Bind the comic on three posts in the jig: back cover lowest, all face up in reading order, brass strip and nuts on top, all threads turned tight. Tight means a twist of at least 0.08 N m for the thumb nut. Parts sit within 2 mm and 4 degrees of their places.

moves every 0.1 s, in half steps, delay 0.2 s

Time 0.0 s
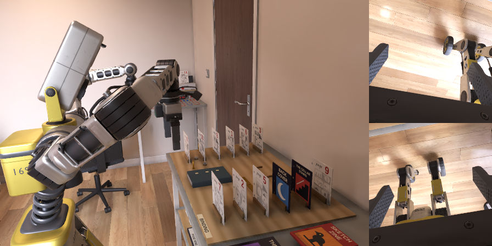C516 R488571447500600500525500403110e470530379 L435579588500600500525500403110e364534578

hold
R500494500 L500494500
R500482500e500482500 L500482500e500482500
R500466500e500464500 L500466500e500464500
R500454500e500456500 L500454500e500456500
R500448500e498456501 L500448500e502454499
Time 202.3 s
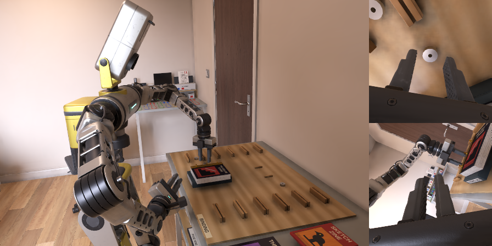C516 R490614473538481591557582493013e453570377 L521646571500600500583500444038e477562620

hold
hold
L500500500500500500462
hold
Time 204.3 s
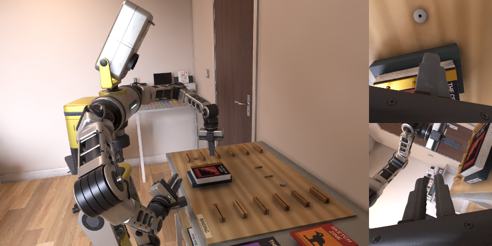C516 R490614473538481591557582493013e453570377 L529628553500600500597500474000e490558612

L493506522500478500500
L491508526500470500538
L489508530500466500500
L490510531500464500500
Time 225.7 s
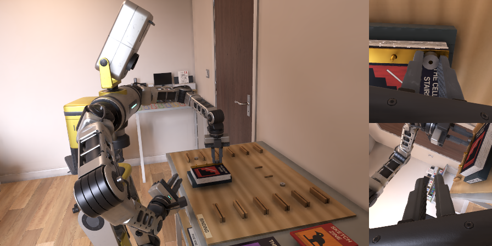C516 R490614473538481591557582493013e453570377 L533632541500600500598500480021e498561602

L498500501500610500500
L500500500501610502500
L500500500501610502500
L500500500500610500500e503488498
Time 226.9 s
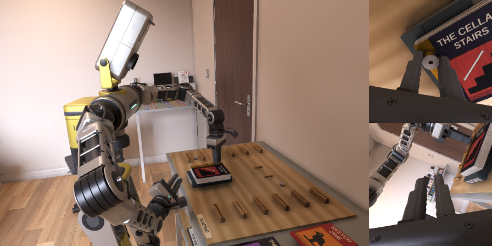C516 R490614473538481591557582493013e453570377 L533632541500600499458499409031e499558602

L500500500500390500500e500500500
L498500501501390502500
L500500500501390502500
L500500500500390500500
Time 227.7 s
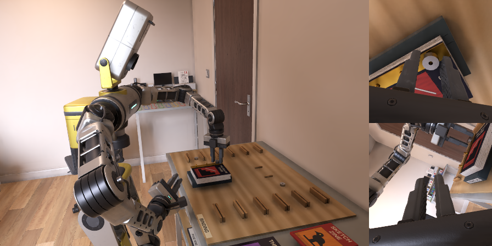C516 R490614473538481591557582493013e453570377 L533632541500600500594500465029e498561602

L500500500500390500500
L500500500500388500500
L500500500500388500500
L500500500500390500500
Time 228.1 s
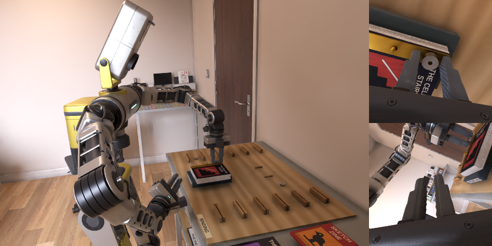C516 R490614473538481591557582493013e453570377 L533632541500600500593500537029e498561602

L500500500500390500500
L500500500500390500500
L500500500500390500500e500500500
L500500500500390500500
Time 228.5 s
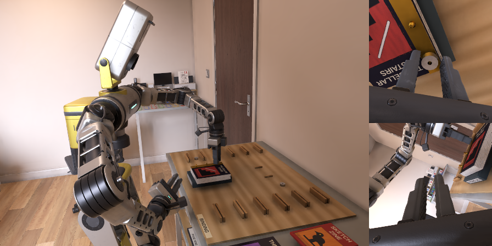C516 R490614473538481591557582493013e453570377 L533632541500600500525500597029e497564602

L500500500500390500500
L500502500501390502500
L500500500500398500500
L499500498500436500500
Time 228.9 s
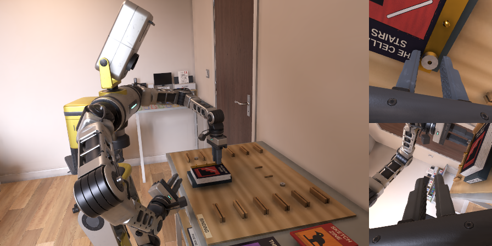C516 R490614473538481591557582493013e453570377 L533632541500600500445500583029e497565602

hold
L502500499500496500500
hold
hold
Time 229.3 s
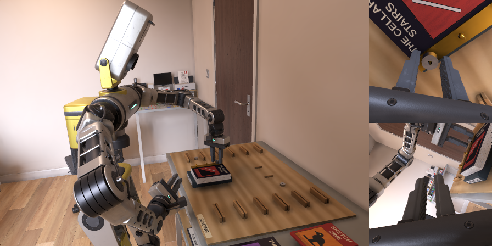C516 R490614473538481591557582493013e453570377 L533632541500600500423500564029e497566602

L500500500500548500487
L500500500500594500500
L500500500500608500500
L500500500500610500500e503486501
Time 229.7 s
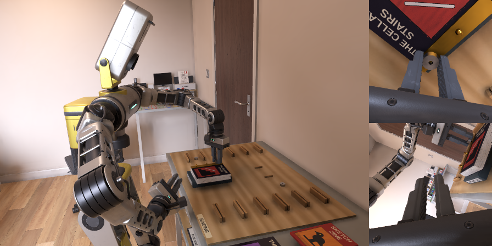C516 R490614473538481591557582493013e453570377 L533633541500600500450500586021e497566602

L500500500500612500500
L498500501500610500500
L498500501500610500500
L498500501500610500500
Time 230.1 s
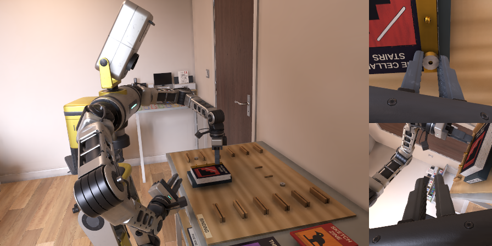C516 R490614473538481591557582493013e453570377 L533633541500600500520500598021e497564602

L500500500500610500500
L500500500500610500500e505486497
L500500500500610500500
L498500501500610500500
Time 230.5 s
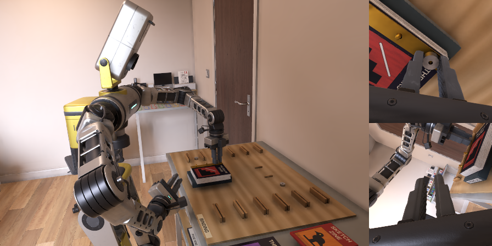C516 R490614473538481591557582493013e453570377 L533633541500600500591500542021e498562602

L498500501502612499500
L500500500502612499500
L501500502501610502500
L501500502501610502500
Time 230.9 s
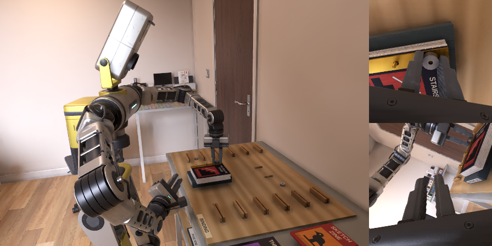C516 R490614473538481591557582493013e453570377 L533633541501600500595499470021e498561602

L501500502500610500500
L500500500500610500500e503490498
L500500500500610500500
L500500500502610499500
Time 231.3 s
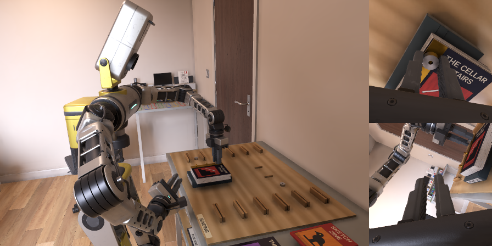C516 R490614473538481591557582493013e453570377 L533633541500600500532500405021e499559602

L500500500502610499500
L500500500500604500500
L501500502500564500500
L501500502500514500510
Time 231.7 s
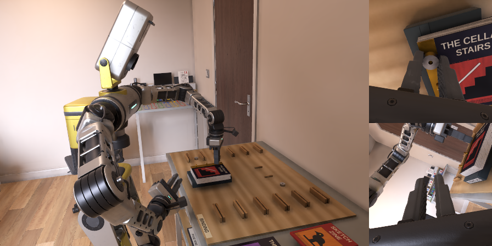C516 R490614473538481591557582493013e453570377 L533633541500600500462500408021e499559601

L500500500500458500508e502494499
L500500500500412500500
L500500500500394500500
L498500501500390500500
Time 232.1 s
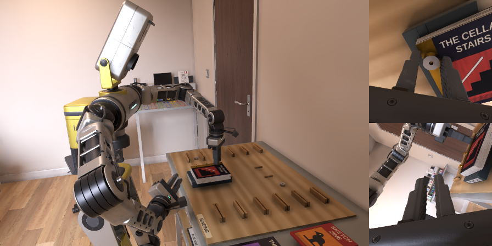C516 R490614473538481591557582493013e453570377 L533633541500600500476500403029e499558601

L500500500500390500500
L500500500500390500500
L500500500500390500500
L500500500500390500500e500500500
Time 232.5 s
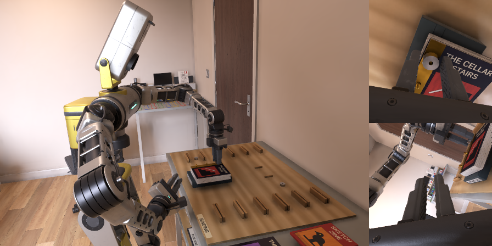C516 R490614473538481591557582493013e453570377 L533633541500600500555500417029e498560602

L500500500500388500500
L500500500500388500500
L500500500500390500500
L500500500500390500500
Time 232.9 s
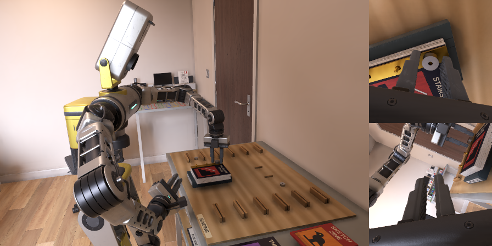C516 R490614473538481591557582493013e453570377 L533633541500600500599500486029e498561602

L500500500500390500500
L500500500500390500500
L500500500500390500500e498504501
L500500500500390500500
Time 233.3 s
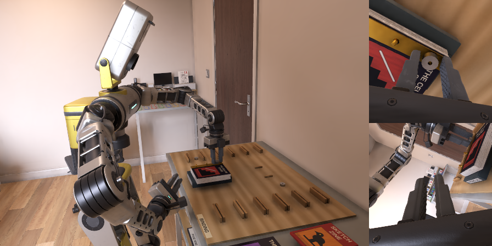C516 R490614473538481591557582493013e453570377 L533633541500600500577500564029e498563602

L500500500500390500500
L500500500500390500500
L500500500500390500500e498504501
L500500500500390500500
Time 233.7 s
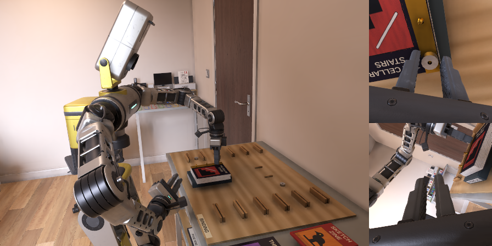C516 R490614473538481591557582493013e453570377 L533633541500600500504500600029e497565602

L500500500500390500500
L500500500500398500500
L499500498500436500500
L499500498500476500500
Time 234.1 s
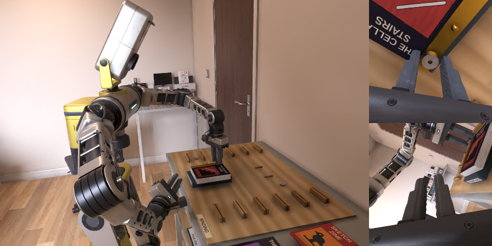C516 R490614473538481591557582493013e453570377 L533633541500600500437500578029e497566602

hold
hold
L500500500500548500487
L500500500500594500500e503488501
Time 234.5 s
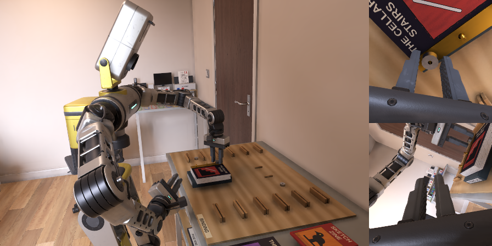C516 R490614473538481591557582493013e453570377 L533633541500600500423500564029e497567602

L500500500500610500500
L500500500500610500500
L500500500500610500500
L500500500500610500500
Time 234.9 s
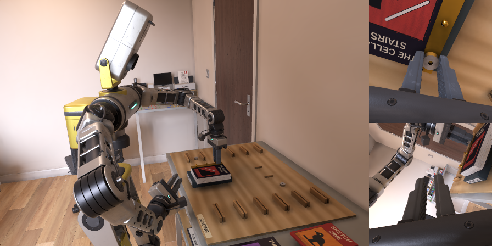C516 R490614473538481591557582493013e453570377 L533633541500600500479500598020e497565602

L500500500500610500500e501488502
L500500500500610500500
L500500500500610500500
L500500500500610500500
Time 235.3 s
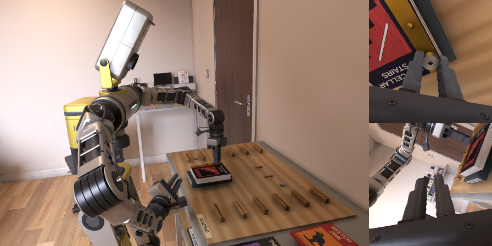C516 R490614473538481591557582493013e453570377 L533633541500600500566500575020e498563602

L500500500500612500500
L500500500500612500500
L500500500500610500500e501488502
L498500501500610500500
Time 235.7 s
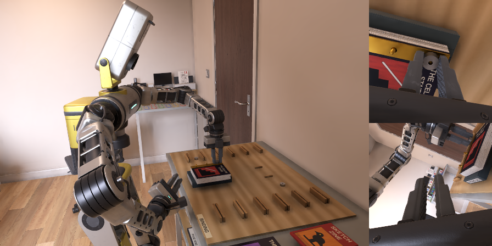C516 R490614473538481591557582493013e453570377 L533633541500600500599500511020e498562602

L498500501500610500500
L498500501500610500500
L500500500501610502500
L500500500503610501500e503490498
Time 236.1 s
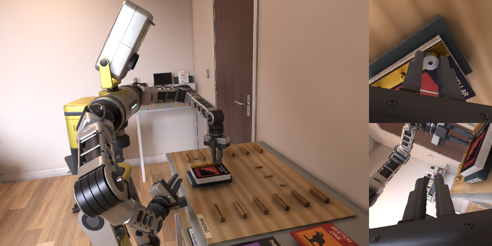C516 R490614473538481591557582493013e453570377 L533633541500600499575499434020e498560602

L498500501500610500500
L498500501500610500500
L501500502500610500500
L500500500503604501500
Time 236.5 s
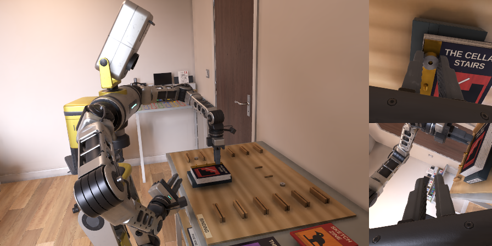C516 R490614473538481591557582493013e453570377 L533633541500600499502499400020e498559602

L500500500503564501500
L501500502500516500510
L501500502500464500509e502494499
L500500500500422500500
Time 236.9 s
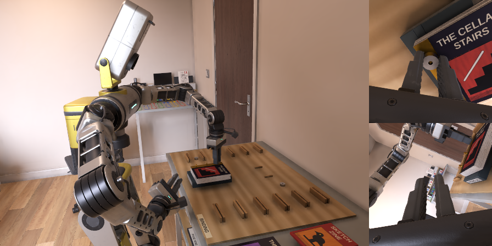C516 R490614473538481591557582493013e453570377 L533633541500600500447500415028e499559602

L499500498500406500500
L500500500500402500500
L500500500500402500500
L500500500500402500500
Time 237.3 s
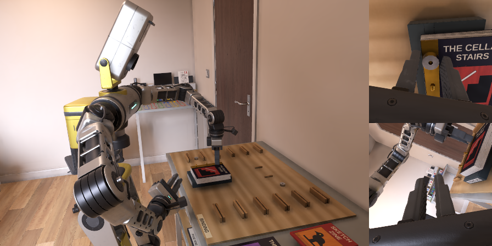C516 R490614473538481591557582493013e453570377 L533633541500600500499500400029e499558602

L500500500500402500500
L500500500500402500500
L500500500500402500500e500500500
L500500500500402500500
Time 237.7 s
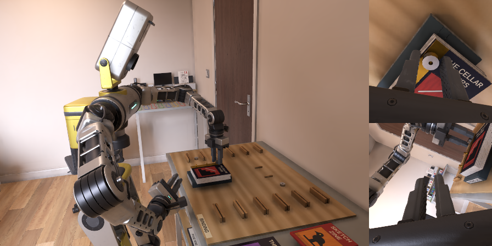C516 R490614473538481591557582493013e453570377 L533633541500600500574500433029e498561602

L500500500500402500500
L500500500500402500500
L500500500500404500500
L500500500500404500500
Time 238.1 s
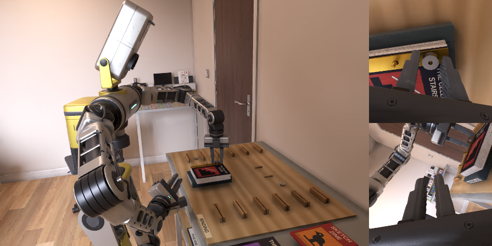C516 R490614473538481591557582493013e453570377 L533633541500600500600500491029e498561602

L500500500500402500500e498504501
L500500500500408500500
L500500500500444500500
L500500500500480500500
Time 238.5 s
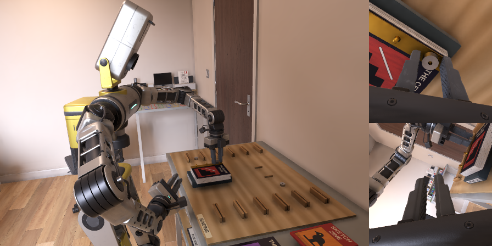C516 R490614473538481591557582493013e453570377 L533633541500600500580500560029e498563602

L500500500
hold
L500500500500508500471
L500500500500542500500
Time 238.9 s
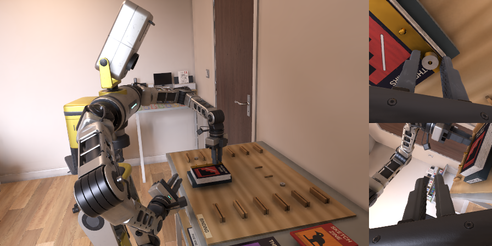C516 R490614473538481591557582493013e453570377 L533633541500600500569500573029e498563602

L500500500500578500500
L500500500500594500500e501490502
L500500500500594500500
L500500500500500500500
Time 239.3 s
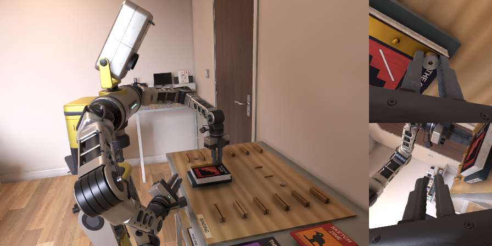C516 R490614473538481591557582493013e453570377 L533633541500600500594500533021e498562602

hold
hold
hold
hold
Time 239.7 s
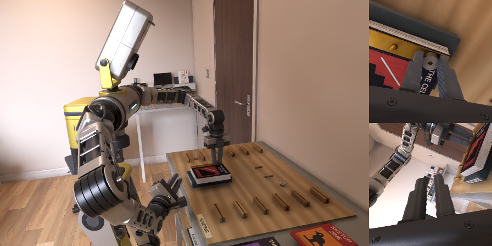C516 R490614473538481591557582493013e453570377 L533633541500600500594500533021e498562602

L500500500500502500505
L500500500500514500500
L500500500500530500500
L500500500500558500500
L500500500500582500500
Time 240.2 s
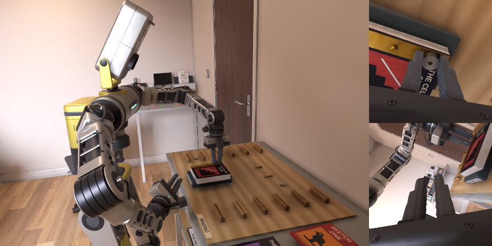C516 R490614473538481591557582493013e453570377 L533633541500600500596500529021e498562602

L500500500500592500500
L500500500500594500500
L500500500500598500500e503488498
L500500500500598500510
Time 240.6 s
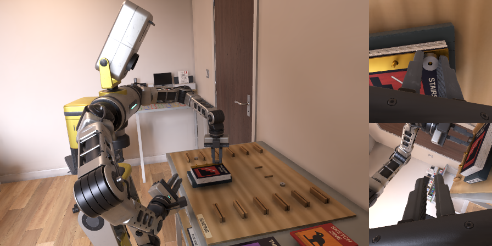C516 R490614473538481591557582493013e453570377 L533633541500600500597500475021e498562602

L500500500500600500508
L500500500500604500500
L500500500500606500500
L499500498500600500500
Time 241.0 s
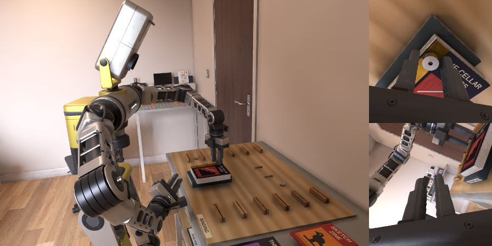C516 R490614473538481591557582493013e453570377 L533633541500600500546500411030e498560602

L500500500500562500500
L498500501500522500500
hold
L500500500
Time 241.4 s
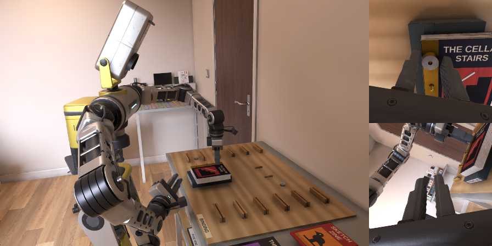C516 R490614473538481591557582493013e453570377 L533633541500600500490500401030e498559602

L500498500
L500484500
L501466504
L499450523
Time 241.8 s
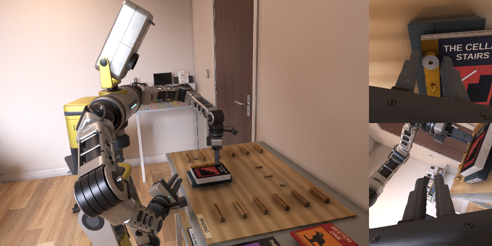C516 R490614473538481591557582493013e453570377 L533632541500600500490500401030e498559602

L495442542500498500508
L494440558500496500500
L493442568e459470546
L493444571500498500500
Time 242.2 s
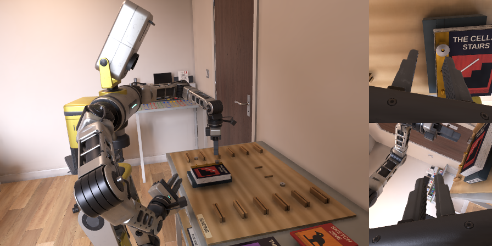C516 R490614473538481591557582493013e453570377 L532621547500600500491500400038e495555606

L491448565500498500500
L494458551501496502500
L497468538
L499484520
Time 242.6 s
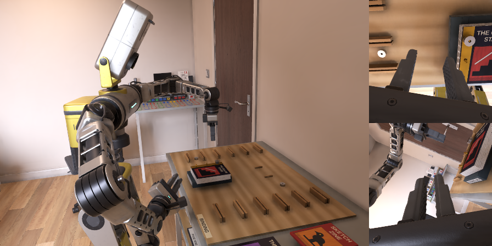C516 R490614473537481591557582493013e454570377 L531608563500600500493500400038e483549617

L500496507
L500500500
hold
B500500501
B500500511
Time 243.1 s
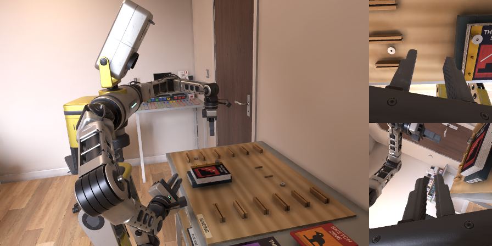C516 R490614473538481591557582493013e453570377 L531606566500600500494500400038e481548618

B500500527
L499500503 B500500544
R499500503 B500500556
L498500501 B500500560
